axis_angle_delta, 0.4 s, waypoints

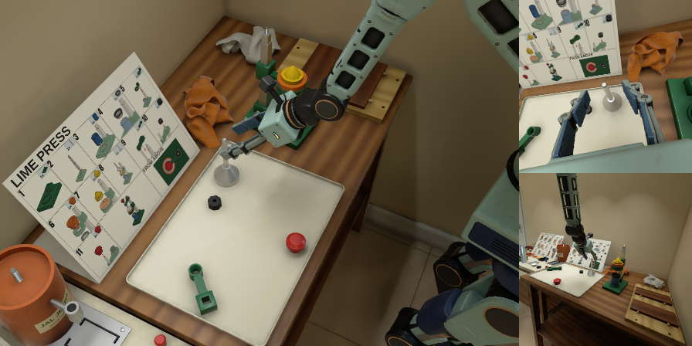R 609 215 151, 67 25 -70, 35 -94 0, 68. Base. Camera 34 836 1100, 39 -48 -78, -77 -64 1

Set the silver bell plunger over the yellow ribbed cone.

position: 0.2 0.0 -0.3; rotation: 0.67 -0.64 0.37 0.1
base: 0.0 0.0 0.0
